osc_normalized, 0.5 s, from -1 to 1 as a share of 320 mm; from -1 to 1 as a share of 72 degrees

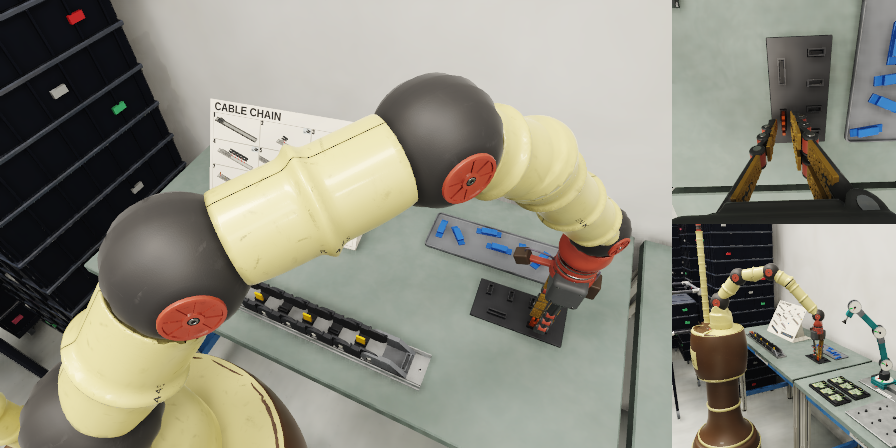R 557 -442 44, 0 0 -100, 100 1 0, 22. Base. Camera 37 -313 824, 56 35 -75, 45 -89 -8

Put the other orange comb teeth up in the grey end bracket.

[0.000, -0.001, -0.005, 0.001, 0.001, -0.007, 1.00, 0.000, 0.000, 0.000]
